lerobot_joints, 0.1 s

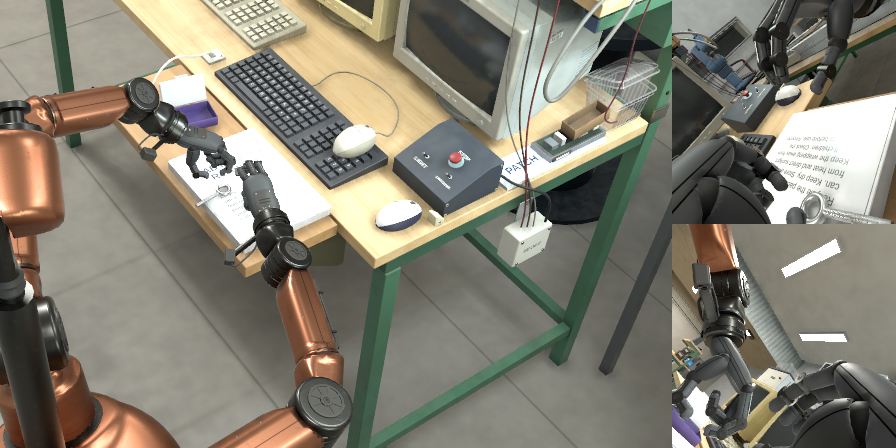R joints 5 103 80 73 8 3 -114, 523 342 115, 24 83 -50, 13 49 86, 27, tips 12 19 104, 19 59 106, 3 59 106, -11 59 102. L joints 72 46 56 77 -7 46 -66, 519 435 60, 12 -22 -97, -85 48 -22, 10, tips 15 -24 90, 15 -55 92, 6 -37 62, -8 -34 55. Torso joints 97. Camera -230 -808 1399, 46 54 -71, 80 -59 8
{"right_j1.pos": 4.8, "right_j2.pos": 103.0, "right_j3.pos": 79.6, "right_j4.pos": 72.7, "right_j5.pos": 7.6, "right_j6.pos": 3.4, "right_j7.pos": -114.1, "right_grip.pos": 34, "right_thumb_x.pos": 11.8, "right_thumb_y.pos": 19.2, "right_thumb_z.pos": 104.2, "right_index_x.pos": 18.8, "right_index_y.pos": 58.8, "right_index_z.pos": 105.7, "right_middle_x.pos": 3.0, "right_middle_y.pos": 59.0, "right_middle_z.pos": 105.7, "right_ring_x.pos": -10.6, "right_ring_y.pos": 58.9, "right_ring_z.pos": 101.8, "left_j1.pos": 72.2, "left_j2.pos": 46.1, "left_j3.pos": 56.5, "left_j4.pos": 76.9, "left_j5.pos": -7.1, "left_j6.pos": 46.4, "left_j7.pos": -66.4, "left_grip.pos": 12, "left_thumb_x.pos": 15.0, "left_thumb_y.pos": -23.7, "left_thumb_z.pos": 90.5, "left_index_x.pos": 14.7, "left_index_y.pos": -55.4, "left_index_z.pos": 91.7, "left_middle_x.pos": 5.6, "left_middle_y.pos": -37.1, "left_middle_z.pos": 62.4, "left_ring_x.pos": -8.3, "left_ring_y.pos": -33.5, "left_ring_z.pos": 55.4, "t1.pos": 97.1}

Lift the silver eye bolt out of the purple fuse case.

{"right_j1.pos": 5.3, "right_j2.pos": 102.0, "right_j3.pos": 78.9, "right_j4.pos": 73.6, "right_j5.pos": 7.9, "right_j6.pos": 3.1, "right_j7.pos": -113.4, "right_grip.pos": 34, "right_thumb_x.pos": 12.7, "right_thumb_y.pos": 19.6, "right_thumb_z.pos": 104.2, "right_index_x.pos": 18.3, "right_index_y.pos": 58.9, "right_index_z.pos": 105.8, "right_middle_x.pos": 3.0, "right_middle_y.pos": 58.8, "right_middle_z.pos": 105.9, "right_ring_x.pos": -10.6, "right_ring_y.pos": 58.6, "right_ring_z.pos": 102.3, "left_j1.pos": 70.7, "left_j2.pos": 46.9, "left_j3.pos": 56.3, "left_j4.pos": 75.3, "left_j5.pos": -9.9, "left_j6.pos": 51.0, "left_j7.pos": -71.2, "left_grip.pos": 12, "left_thumb_x.pos": 15.0, "left_thumb_y.pos": -23.5, "left_thumb_z.pos": 90.5, "left_index_x.pos": 14.7, "left_index_y.pos": -55.5, "left_index_z.pos": 91.6, "left_middle_x.pos": 5.6, "left_middle_y.pos": -37.1, "left_middle_z.pos": 62.6, "left_ring_x.pos": -8.3, "left_ring_y.pos": -33.5, "left_ring_z.pos": 55.5, "t1.pos": 97.1}
